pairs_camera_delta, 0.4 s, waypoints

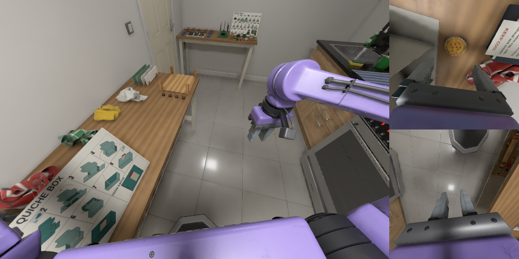R 214 25 446, 0 63 78, -99 9 -7, 30. L -600 331 462, 8 39 92, -98 -14 15, 92. Base. Camera 692, 0 -63 -78

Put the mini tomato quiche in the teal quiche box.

R: position x=-1 y=+0 z=+0 | L: position x=+4 y=+43 z=+67 rotation rx=+1.8 ry=+16.0 rz=+20.9 | base forward=+0 left=+0 turn_left=+0.0
